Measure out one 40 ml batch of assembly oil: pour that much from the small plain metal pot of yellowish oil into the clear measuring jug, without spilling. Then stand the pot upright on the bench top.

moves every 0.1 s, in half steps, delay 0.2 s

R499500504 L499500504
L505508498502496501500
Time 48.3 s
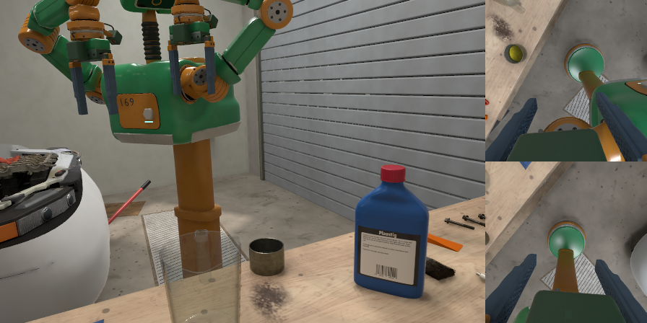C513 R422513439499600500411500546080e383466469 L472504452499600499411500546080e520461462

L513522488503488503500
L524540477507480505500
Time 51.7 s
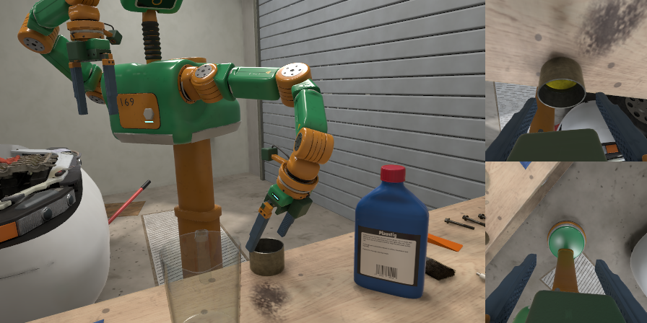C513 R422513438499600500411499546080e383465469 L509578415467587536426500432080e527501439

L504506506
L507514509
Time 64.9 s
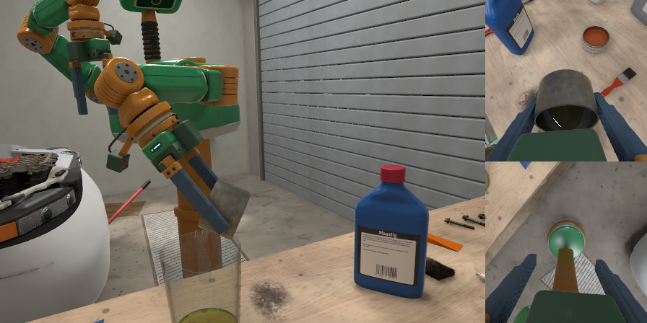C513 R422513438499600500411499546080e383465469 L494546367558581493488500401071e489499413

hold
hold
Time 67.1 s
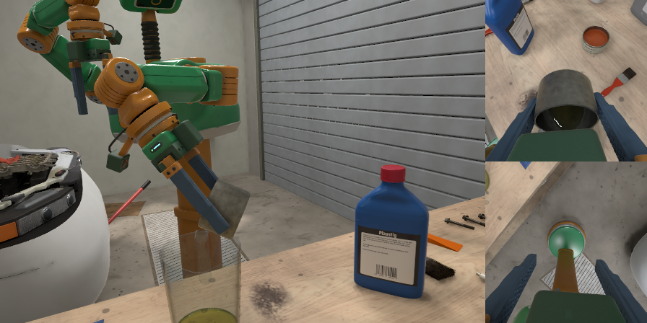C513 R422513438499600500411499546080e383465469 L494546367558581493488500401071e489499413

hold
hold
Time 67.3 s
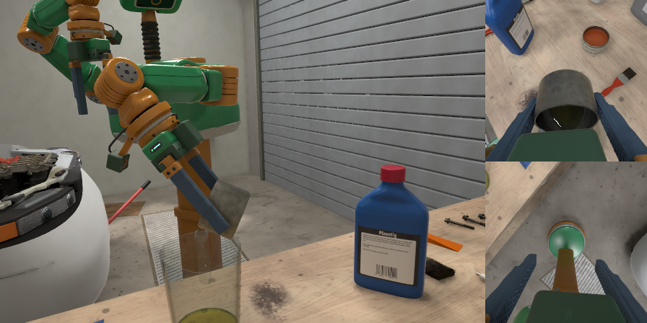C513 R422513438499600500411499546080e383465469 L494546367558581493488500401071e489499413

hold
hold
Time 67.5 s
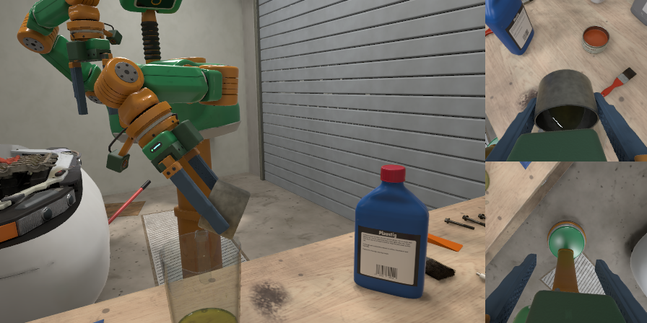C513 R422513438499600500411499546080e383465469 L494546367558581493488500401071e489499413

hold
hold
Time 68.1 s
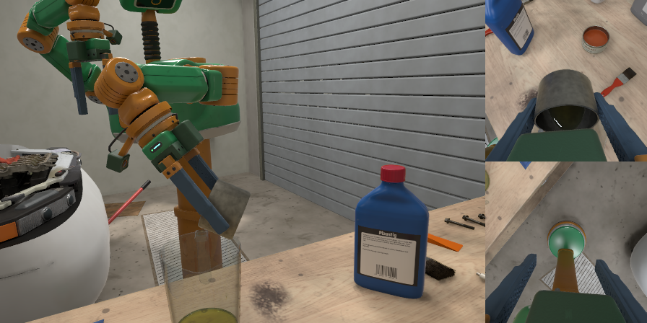C513 R422513438499600500411499546080e383465469 L494546367558581493488500401071e489499413

hold
hold
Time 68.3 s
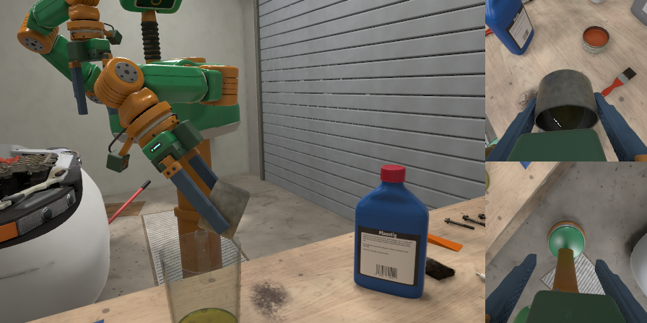C513 R422513438499600500411499546080e383465469 L494546367558581493488500401071e489499413

hold
hold
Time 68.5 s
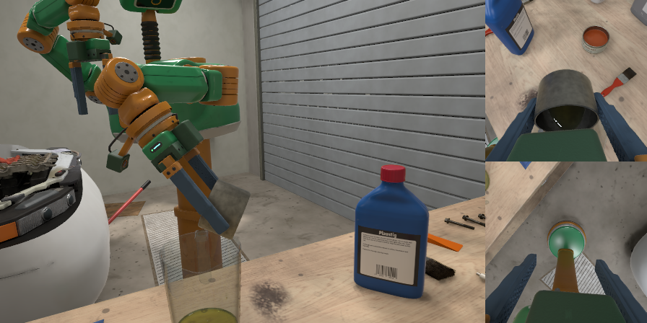C513 R422513438499600500411499546080e383465469 L494546367558581493488500401071e489499413

hold
hold
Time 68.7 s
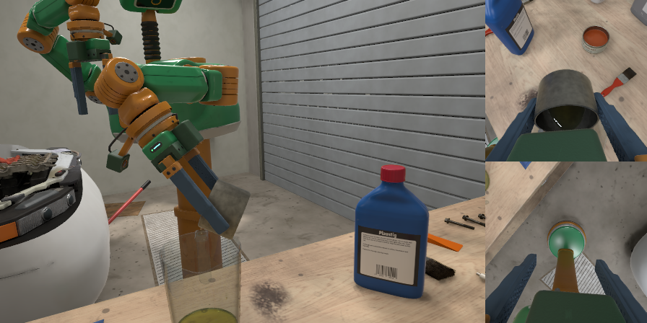C513 R422513438499600500411499546080e383465469 L494546367558581493488499401071e489499413

hold
hold
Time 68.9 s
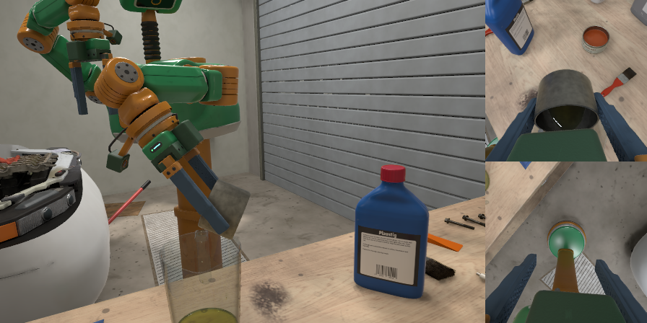C513 R422513438499600500411499546080e383465469 L494546367558581493488500401071e489499413

hold
hold
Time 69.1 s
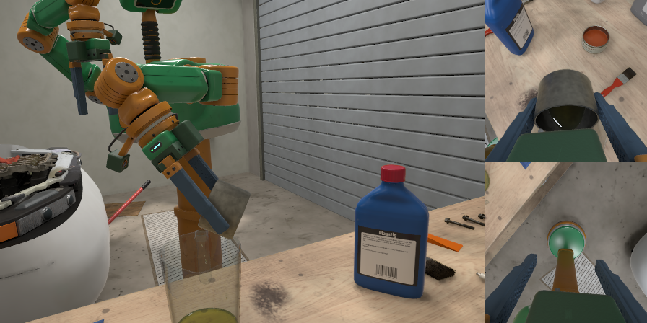C513 R422513438499600500411499546080e383465469 L494546367558581493488500401071e489499413

hold
hold
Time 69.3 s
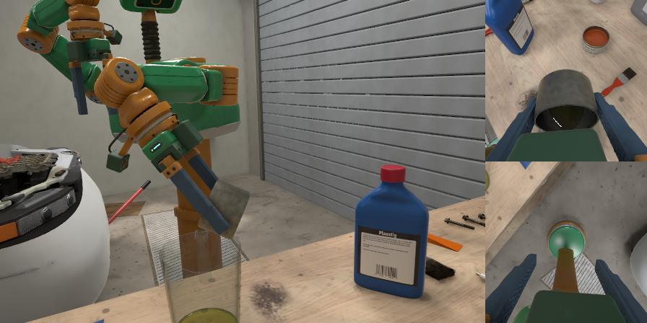C513 R422513438499600500411499546080e383465469 L494546367558581493488500401071e489499413

hold
hold
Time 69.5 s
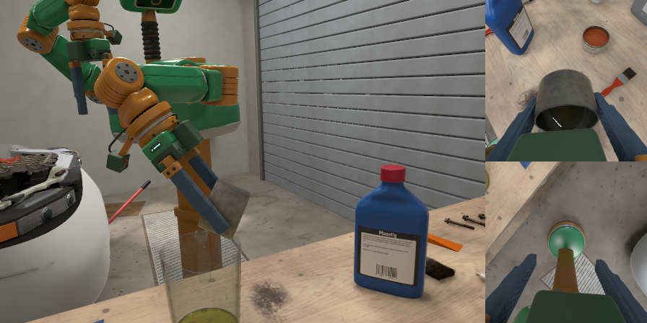C513 R422513438499600500411499546080e383465469 L494546367558581493488500401071e489499413

hold
hold
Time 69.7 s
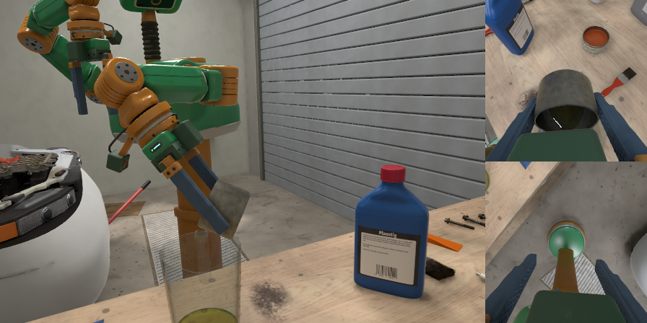C513 R422513438499600500411499546080e383465469 L494546367558581493488500401071e489499413

hold
hold
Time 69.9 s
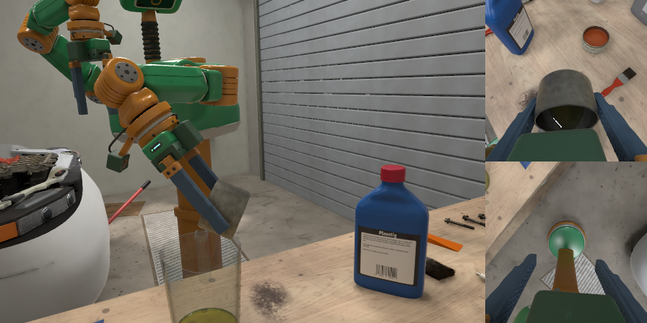C513 R422513438499600500411499546080e383465469 L494546367558581493488500401071e489499413

hold
hold
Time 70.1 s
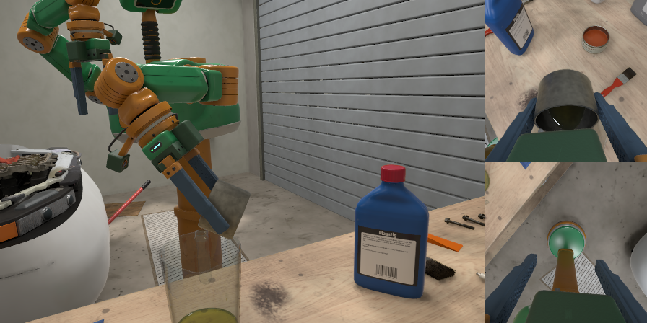C513 R422513438499600500411499546080e383465469 L494546367558581493488500401071e489499413

hold
hold
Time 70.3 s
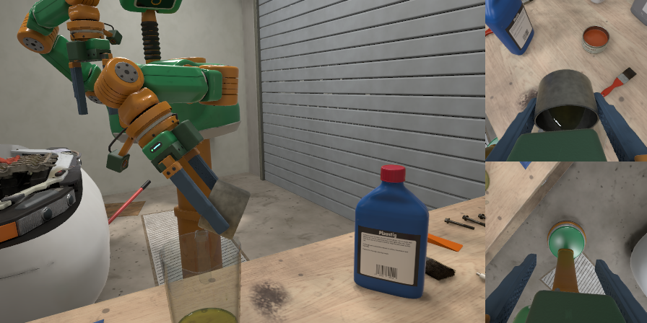C513 R422513438499600500411499546080e383465469 L494546367558581493488500401071e489499413

hold
hold
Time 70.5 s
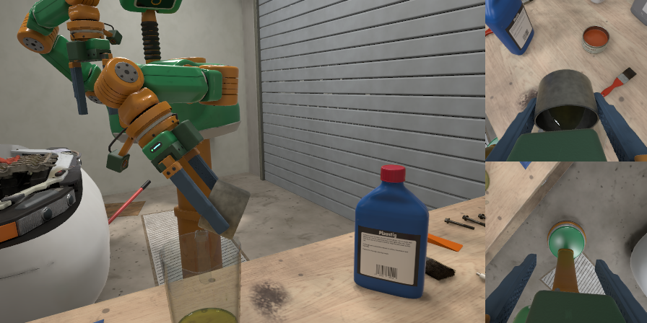C513 R422513438499600500411499546080e383465469 L494546367558581493488500401071e489499413

hold
hold
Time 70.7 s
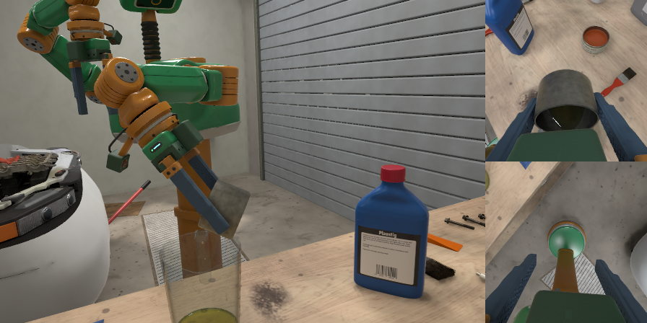C513 R422513438499600500411499546080e383465469 L494546367558581493488500401071e489499413

hold
hold
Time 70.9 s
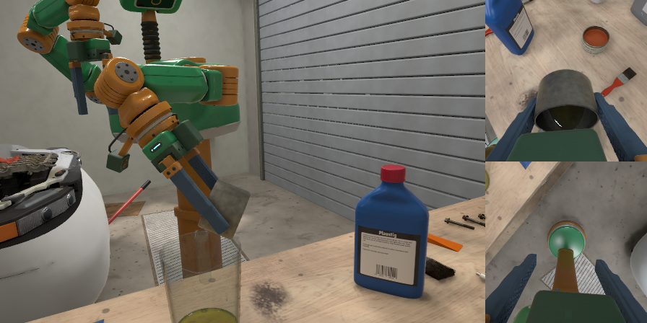C513 R422513438499600500411499546080e383465469 L494546367558581493488500401071e489499413

hold
hold
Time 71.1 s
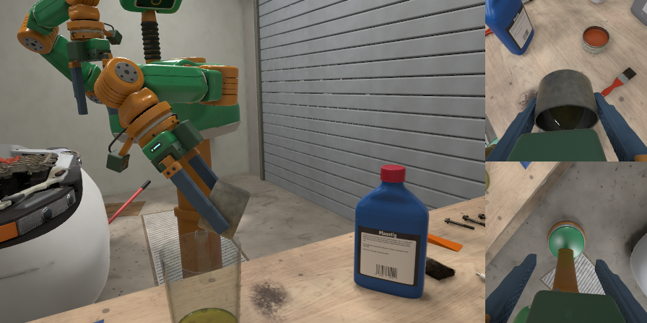C513 R422513438499600500411499546080e383465469 L494546367558581493488500401071e489499413

hold
hold
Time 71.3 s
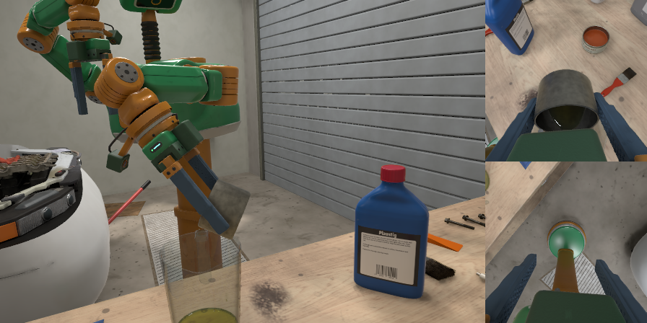C513 R422513438499600500411499546080e383465469 L494546367558581493488500401071e489499413

hold
hold
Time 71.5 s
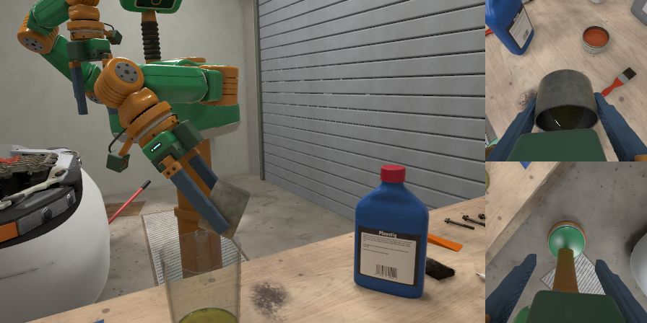C513 R422513438499600500411499546080e383465469 L494546367558581493488500401071e489499413

hold
hold
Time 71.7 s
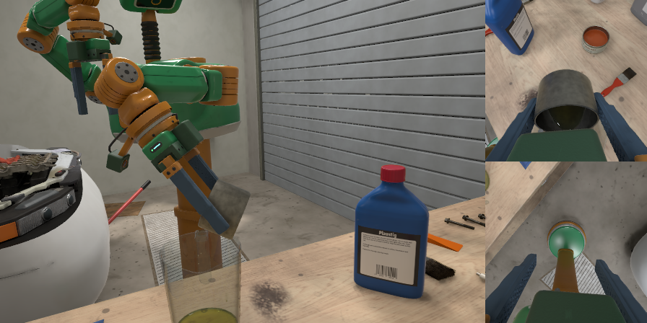C513 R422513438499600500411499546080e383465469 L494546367558581493488500401071e489499413

hold
hold
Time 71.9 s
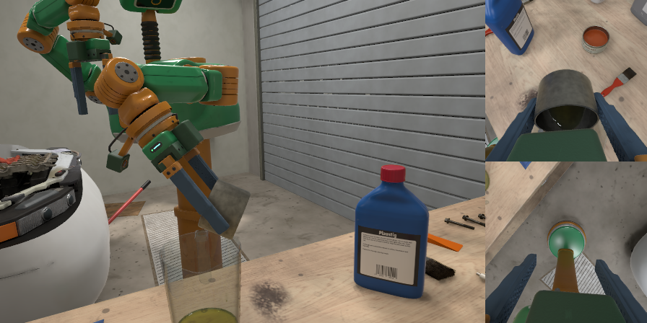C513 R422513438499600500411499546080e383465469 L494546367558581493488500401071e489499413

hold
hold
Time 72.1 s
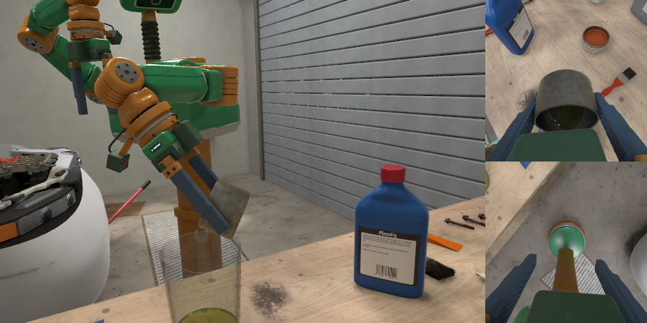C513 R422513438499600500411499546080e383465469 L494546367558581493488500401071e489499413

hold
hold
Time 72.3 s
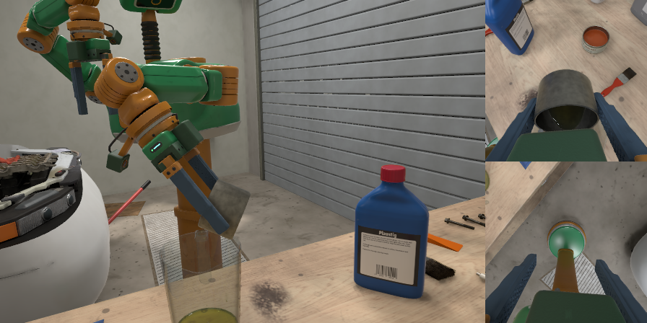C513 R422513438499600500411499546080e383465469 L494546367558581493488500401071e489499413

hold
hold
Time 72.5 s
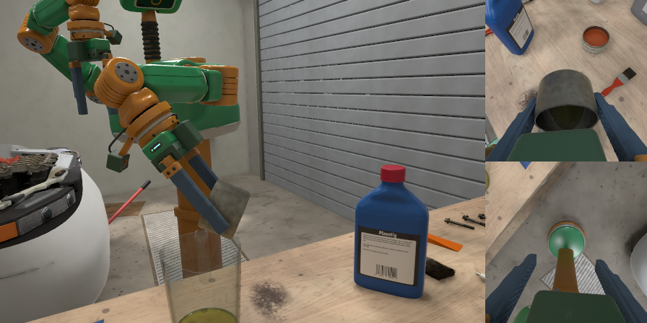C513 R422513438499600500411499546080e383465469 L494546367558581493488499401071e489499413

hold
hold
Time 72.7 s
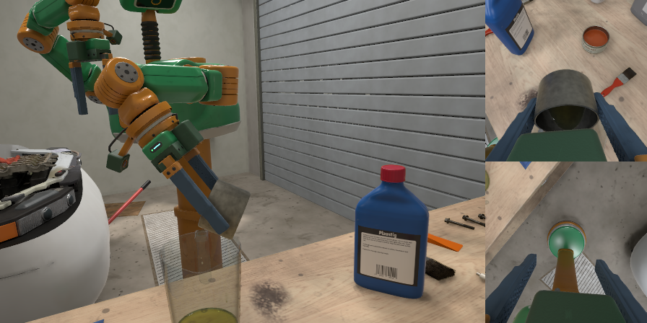C513 R422513438499600500411499546080e383465469 L494546367558581493488500401071e489499413

hold
hold
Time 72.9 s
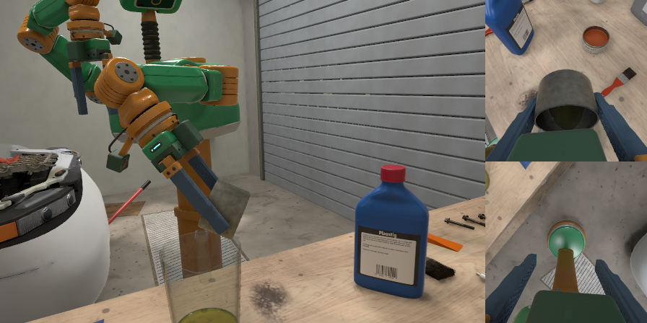C513 R422513438499600500411499546080e383465469 L494546367558581493488500401071e489499413

hold
hold
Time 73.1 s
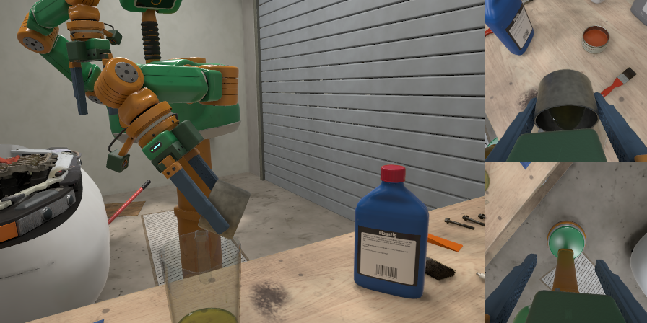C513 R422513438499600500411499546080e383465469 L494546367558581493488500401071e489499413

hold
hold
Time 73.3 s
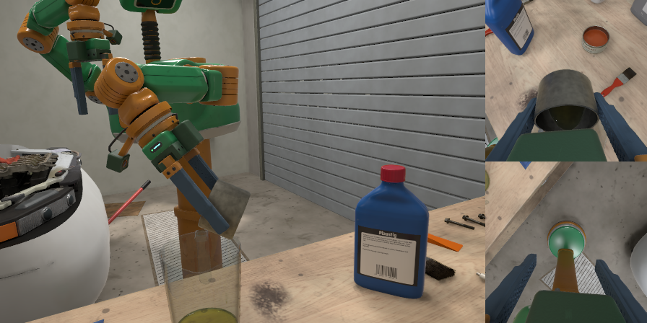C513 R422513438499600500411499546080e383465469 L494546367558581493488500401071e489499413

hold
hold
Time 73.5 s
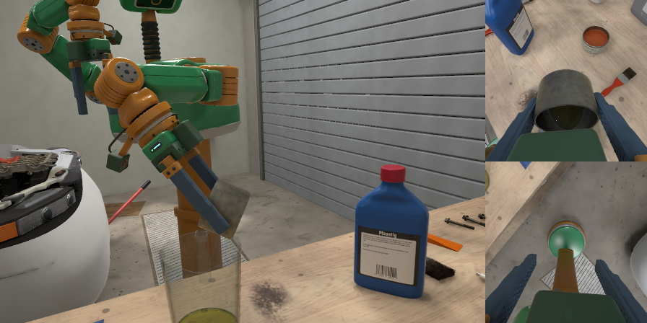C513 R422513438499600500411499546080e383465469 L494546367558581493488500401071e489499413

hold
L500498504502500507500
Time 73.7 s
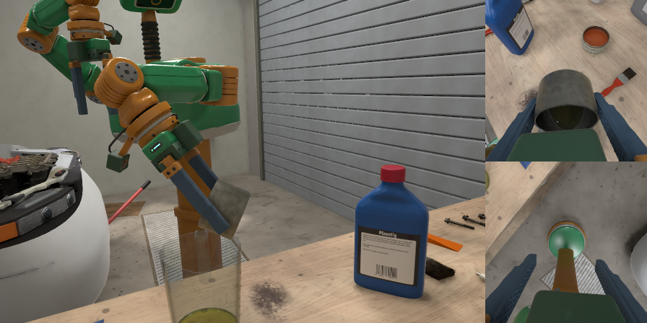C513 R422513438499600500411499546080e383465469 L494546367558581493488500401071e489499413

L500498504503500516500
L500498504503500525500
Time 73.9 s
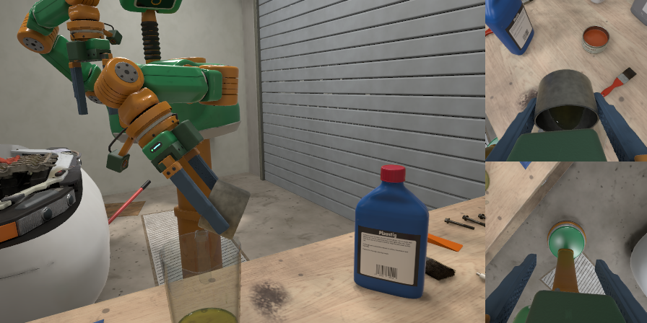C513 R422513438499600500411499546080e383465469 L494546367558581493488500401071e489499413

L500500504503500531500
L500500504506500536500
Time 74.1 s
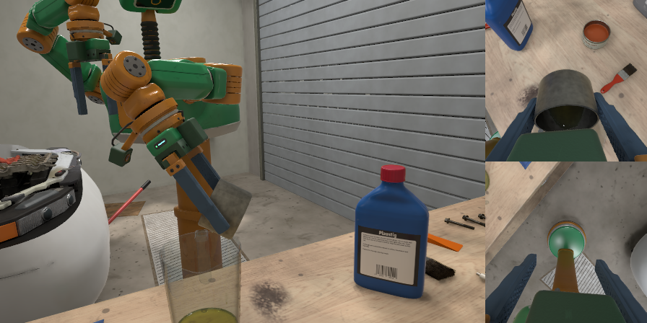C513 R422513438499600500411499546080e383465469 L494546367553584494488500401071e491499414

L499500504505500538500
L496500505505500538500
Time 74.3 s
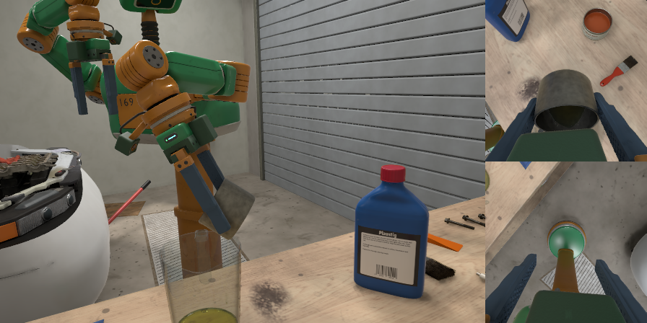C513 R422513438499600500411499546080e383465469 L494546367544590495488500401071e494498414

L496502505503500537500
L496502505504500536500
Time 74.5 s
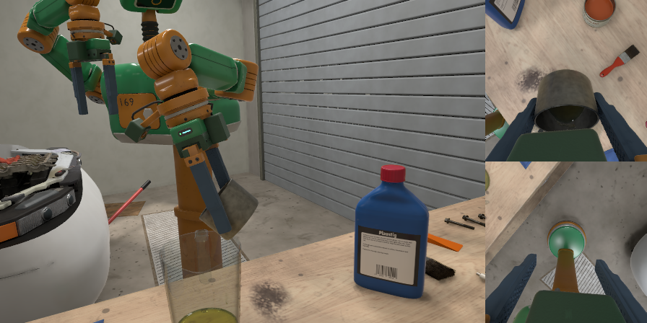C513 R422513438499600500411499546080e383465469 L494546367530595497488500401071e497498415

L495502507506500536500
L493502508506500536500
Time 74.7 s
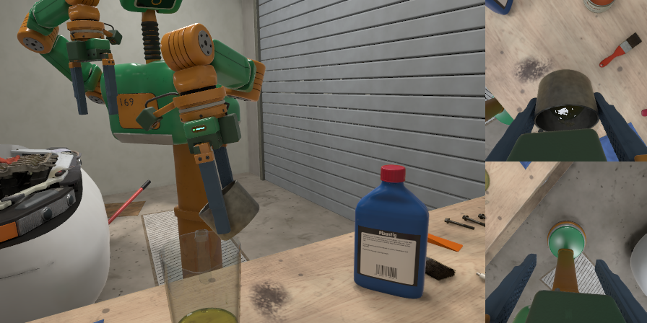C513 R422513438499600500411500546080e383465469 L494546367513599498488500401071e500497416

L494504511506500536500
L497504520506502536500
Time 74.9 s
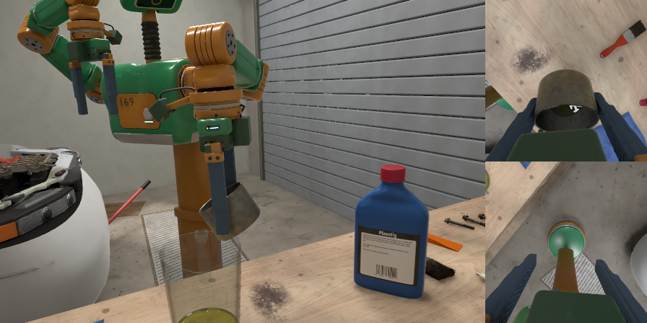C513 R422513438499600500411499546080e383465469 L493547368500600500488500401071e502497417

L501502532505504538500
L507502550506508536500
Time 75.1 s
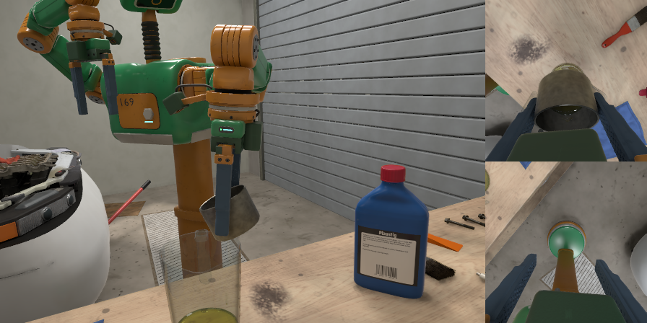C513 R422513438499600500411499546080e383465469 L493547368490599502488500401071e503498417

L513502567506512534500
L521506587508520531500
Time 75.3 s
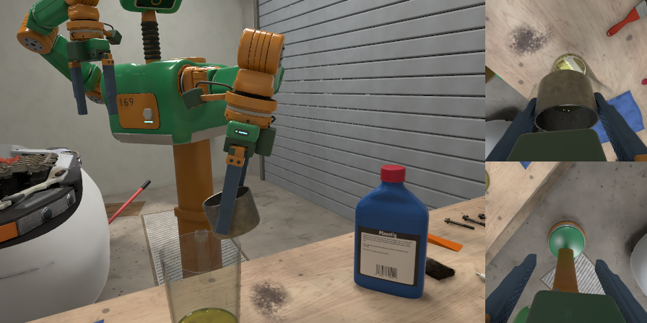C513 R422513438500600500411500546080e383465469 L493548371472596504486500401071e507499419

L528510602508526524500
L532518613507530515500
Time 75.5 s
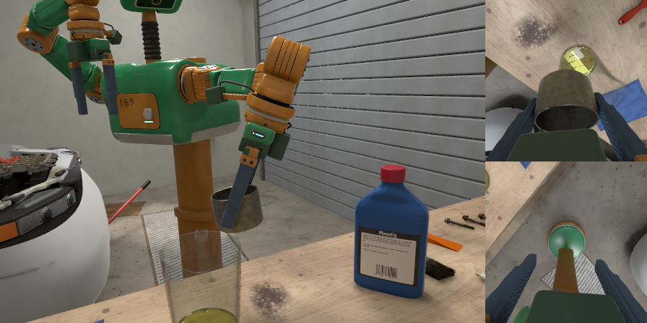C513 R422513438500600500411500546080e383465469 L494548376464593506482499402071e513501424

L534528613506534507500
L532544606504538501500
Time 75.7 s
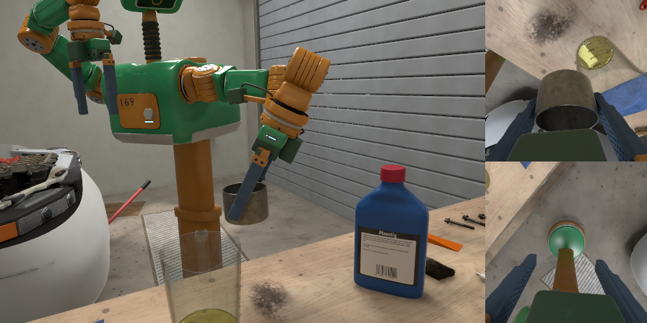C513 R422513438499600500411499546080e383465469 L498549389455589512472498404071e521501431

L529560599504538501500
L524576584503536499500
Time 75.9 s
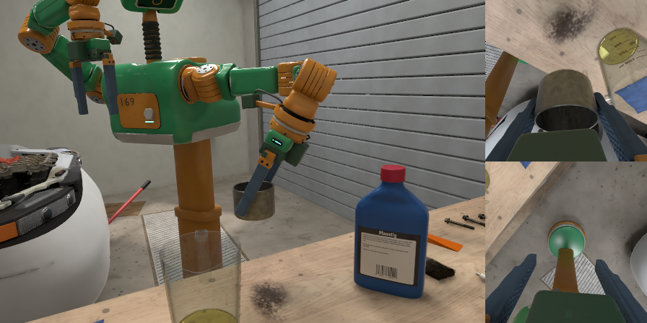C513 R422513439499600500411499546080e383465469 L501552397455588517463499407071e527498438

L521586570503534499500
L515590551503530499500
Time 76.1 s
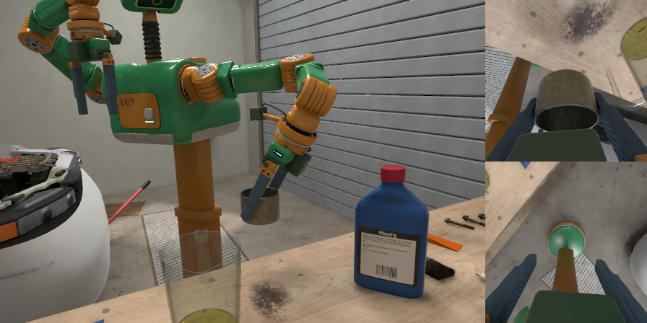C513 R422513439500600500411500546080e383465469 L505560409458587524448499414071e530495443

L508588535500524500500
L505574521498520499500
